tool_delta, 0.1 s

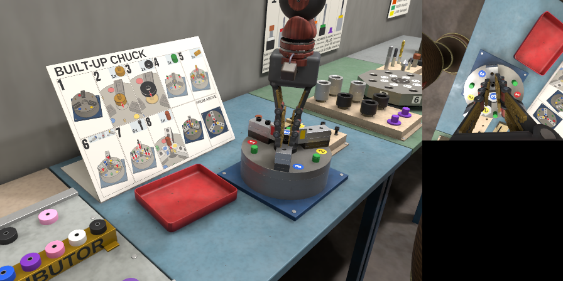R 163 356 692, 0 100 0, -96 0 29, 12. Camera 507, 0 47 88, 100 -1 0

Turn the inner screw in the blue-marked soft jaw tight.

R500500498500500499515
